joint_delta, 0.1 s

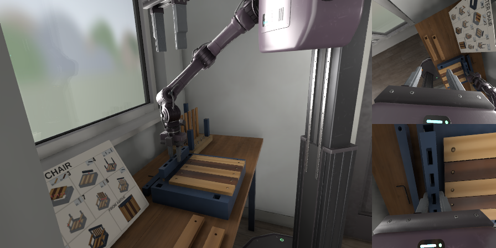R joints 47 31 -82 62 -57 -23 55, 472 -208 119, 0 0 -100, -82 57 0, 26. L joints 135 38 -129 98 -77 32 -13, 503 238 576, 0 -1 -100, 43 -90 0, 63. Torso joints 946. Base. Camera 559 696 546, -15 -95 -29, -98 18 -7

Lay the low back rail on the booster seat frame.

R500494497495502493502475 B500500500
